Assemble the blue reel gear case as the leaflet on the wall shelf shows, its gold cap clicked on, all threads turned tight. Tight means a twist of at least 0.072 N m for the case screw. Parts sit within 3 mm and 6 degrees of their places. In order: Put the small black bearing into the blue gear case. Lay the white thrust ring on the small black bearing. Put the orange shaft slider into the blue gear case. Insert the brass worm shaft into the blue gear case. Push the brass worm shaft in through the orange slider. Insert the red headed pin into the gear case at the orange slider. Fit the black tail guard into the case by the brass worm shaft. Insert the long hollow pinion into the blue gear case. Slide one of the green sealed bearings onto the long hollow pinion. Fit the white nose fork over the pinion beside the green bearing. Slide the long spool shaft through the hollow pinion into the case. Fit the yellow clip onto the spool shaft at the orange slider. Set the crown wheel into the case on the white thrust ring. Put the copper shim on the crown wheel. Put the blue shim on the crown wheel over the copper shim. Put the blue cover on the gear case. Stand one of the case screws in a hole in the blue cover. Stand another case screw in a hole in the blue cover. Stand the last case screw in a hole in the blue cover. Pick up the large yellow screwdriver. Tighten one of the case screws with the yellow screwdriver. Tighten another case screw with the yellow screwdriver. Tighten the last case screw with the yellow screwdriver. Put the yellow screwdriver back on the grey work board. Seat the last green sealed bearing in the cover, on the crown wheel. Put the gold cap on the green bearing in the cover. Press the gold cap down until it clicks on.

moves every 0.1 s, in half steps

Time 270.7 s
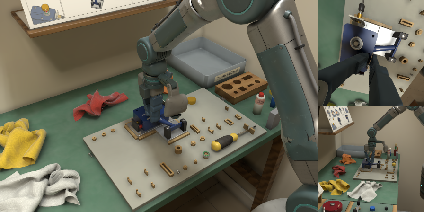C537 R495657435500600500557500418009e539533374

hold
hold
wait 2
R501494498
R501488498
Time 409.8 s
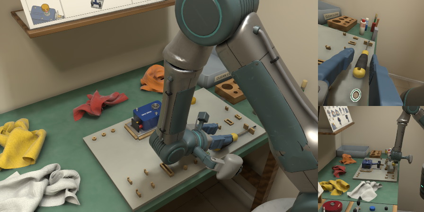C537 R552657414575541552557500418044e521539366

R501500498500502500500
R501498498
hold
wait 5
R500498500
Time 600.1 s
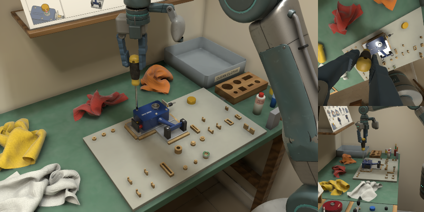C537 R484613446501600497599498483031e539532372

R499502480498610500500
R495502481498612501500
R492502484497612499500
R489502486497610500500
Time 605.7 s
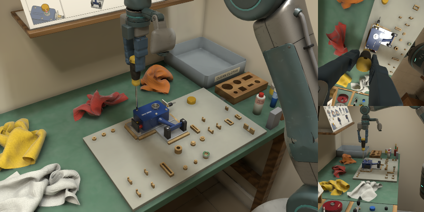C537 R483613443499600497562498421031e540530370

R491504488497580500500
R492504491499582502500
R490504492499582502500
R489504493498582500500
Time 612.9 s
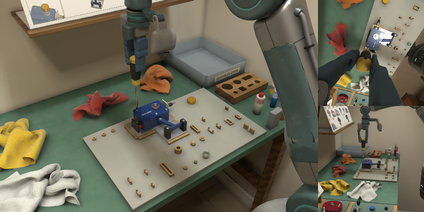C537 R483613443499600497561499421031e540530370

hold
hold
R502502497500502500500
hold
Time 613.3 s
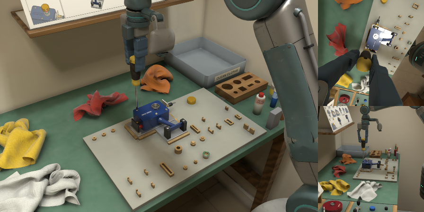C537 R483613443499600497560498420031e540530370

hold
R501500498498494499500
R503498500498488499500
R501496498500490500500
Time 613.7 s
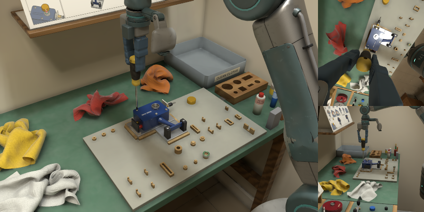C537 R483613443499600497563498422031e540530370

R503494497
R503488497
R501484498500498500500
R500480500500488500500
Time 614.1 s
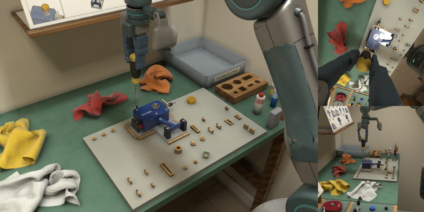C537 R483612443499600497565498424031e540530370

R502482501500478500500
R503486500500482500500
hold
hold
hold
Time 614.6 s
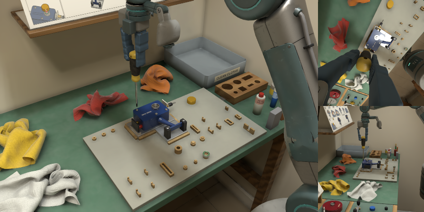C537 R484610444500600497573498431031e540530370

R516496493506502494500
R534496487510504488500
R560500476517506478500
R581508468524506471500
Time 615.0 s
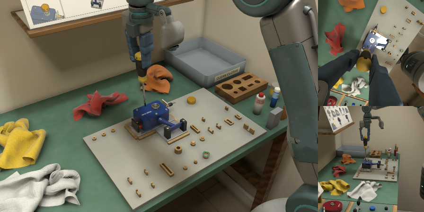C537 R490610441508600503571497429031e543526365

R592522464528508466500
R596536465529508464500
R592550466527508465500
R591554466527508465500
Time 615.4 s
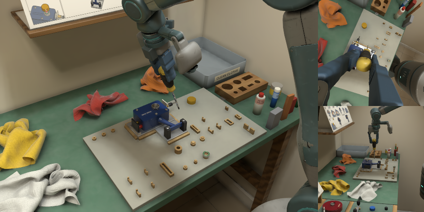C537 R507616435529593520566496425031e547520354

R590554465526510465500
R588554465527510465500
R589554465526508467500
R590554465526508467500
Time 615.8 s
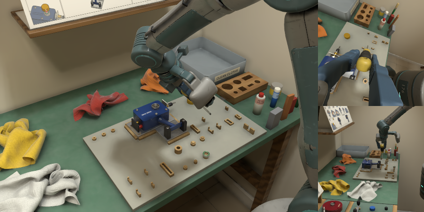C537 R526628428552578535560496420031e546520352

R589554466526508467500
R587554466526508467500
R583554465525508466500
R576550469524508470500
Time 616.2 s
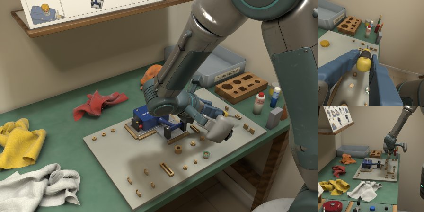C537 R546641421572553545555498416031e537526358

R556538475518506478500
R537524484510504488500
R518510490
R508502495501502498500
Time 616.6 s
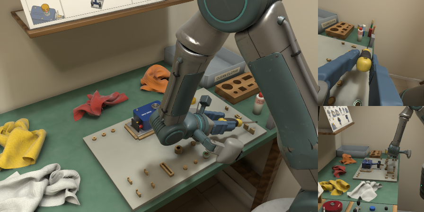C537 R554647417578541548552500415031e529532363

hold
hold
hold
hold
R500500500
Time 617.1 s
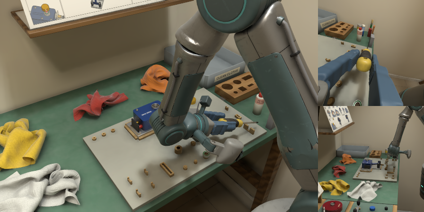C537 R554647417578540547552499415031e529532364

R500504500
R502508501
R502512501
R502514501
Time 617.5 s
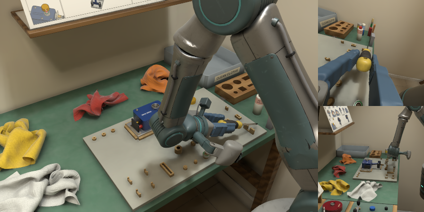C537 R554649417578540547552499414031e528534365

R500514500
R500510500
R500506500
hold
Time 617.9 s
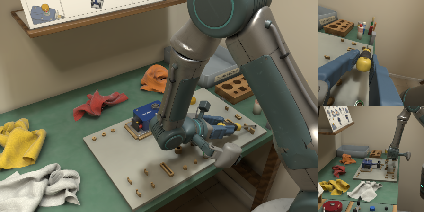C537 R554652418578540547552499415031e526536367

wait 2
R503500499
R503504499
R501506498
R499506497
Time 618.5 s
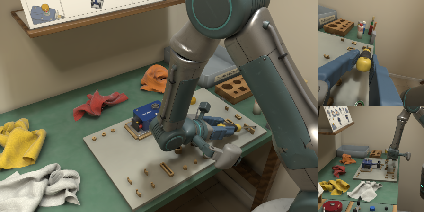C537 R554653418578540547552499414031e525536367

R498508496
R498508496
R498508496
R498508496
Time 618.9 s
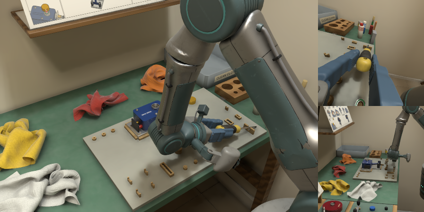C537 R554654418579539548552500415031e523538368

R499510495
R499510495
R500508496
R499508497
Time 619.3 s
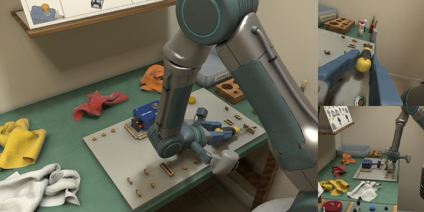C537 R553657417578539548553500415031e522540369

R499508497
R499510497
R500510496
R500510496
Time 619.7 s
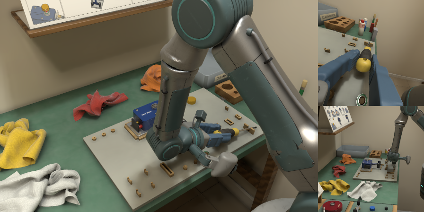C537 R552658417578539548553500415031e520542370

R500508496
R499508497
R501508498
R501510498
